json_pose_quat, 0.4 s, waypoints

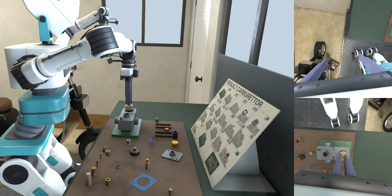R 427 -92 135, 0 0 -100, 36 93 0, 11. L 336 413 318, 0 0 -100, 0 -100 0, 128. Base. Camera 293 -1062 455, 21 93 -29, 98 -22 2
{"right": {"position": [0.427, -0.092, 0.135], "rotation": [0.001, 0.181, 0.984, 0.002], "gripper": 0.011}, "left": {"position": [0.336, 0.413, 0.318], "rotation": [0.000, 1.000, 0.000, 0.000], "gripper": 0.128}, "base": [0.000, 0.000, 0.000]}

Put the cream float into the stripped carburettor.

{"right": {"position": [0.428, -0.092, 0.118], "rotation": [0.001, 0.180, 0.984, 0.003], "gripper": 0.008}, "left": {"position": [0.337, 0.413, 0.318]}}
